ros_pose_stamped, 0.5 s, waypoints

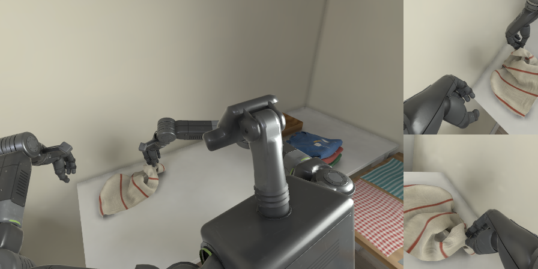R 667 66 79, 2 1 -100, 95 31 2, 0, tips 13 42 124, 21 52 126, 3 51 125, -13 47 122, -28 49 109. L 648 357 184, 5 -3 -100, -88 47 -5, 25, tips 15 -27 124, 21 -67 125, 4 -67 125, -12 -68 122, -28 -69 109. Base. Camera -106 288 675, 73 -45 -51, -55 -84 -5
right_pose: {position: {x: 0.6670, y: 0.0656, z: 0.0792}, orientation: {x: 0.587, y: 0.810, z: 0.007, w: 0.005}}
right_gripper: {position: 0.0000}
right_thumb: {thumb_x: 0.0132, thumb_y: 0.0418, thumb_z: 0.1242}
right_index: {index_x: 0.0207, index_y: 0.0525, index_z: 0.1260}
right_middle: {middle_x: 0.0028, middle_y: 0.0515, middle_z: 0.1254}
right_ring: {ring_x: -0.0129, ring_y: 0.0469, ring_z: 0.1220}
right_little: {little_x: -0.0276, little_y: 0.0488, little_z: 0.1095}
left_pose: {position: {x: 0.6480, y: 0.3574, z: 0.1838}, orientation: {x: -0.513, y: 0.858, z: -0.023, w: 0.013}}
left_gripper: {position: 0.0253}
left_thumb: {thumb_x: 0.0148, thumb_y: -0.0267, thumb_z: 0.1243}
left_index: {index_x: 0.0208, index_y: -0.0669, index_z: 0.1255}
left_middle: {middle_x: 0.0038, middle_y: -0.0671, middle_z: 0.1254}
left_ring: {ring_x: -0.0121, ring_y: -0.0679, ring_z: 0.1220}
left_little: {little_x: -0.0276, little_y: -0.0694, little_z: 0.1089}
base: {forward: 0.0000, left: 0.0000, turn_left: 0.000}

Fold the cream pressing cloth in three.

right_pose: {position: {x: 0.6384, y: 0.0143, z: 0.0692}, orientation: {x: 0.577, y: 0.817, z: 0.007, w: 0.005}}
right_thumb: {thumb_x: 0.0201, thumb_y: 0.0772, thumb_z: 0.1040}
right_index: {index_x: 0.0190, index_y: 0.0322, index_z: 0.1156}
right_middle: {middle_x: 0.0047, middle_y: 0.0409, middle_z: 0.1200}
right_ring: {ring_x: -0.0129, ring_y: 0.0477, ring_z: 0.1220}
right_little: {little_x: -0.0275, little_y: 0.0492, little_z: 0.1095}
left_pose: {position: {x: 0.6476, y: 0.3459, z: 0.1837}, orientation: {x: -0.535, y: 0.844, z: -0.023, w: 0.015}}
left_gripper: {position: 0.0257}
left_thumb: {thumb_x: 0.0149, thumb_y: -0.0266, thumb_z: 0.1244}
left_index: {index_x: 0.0208, index_y: -0.0663, index_z: 0.1252}
left_middle: {middle_x: 0.0038, middle_y: -0.0668, middle_z: 0.1253}
left_ring: {ring_x: -0.0121, ring_y: -0.0678, ring_z: 0.1220}
left_little: {little_x: -0.0275, little_y: -0.0693, little_z: 0.1089}
base: {forward: 0.0000, left: -0.0001, turn_left: 0.000}
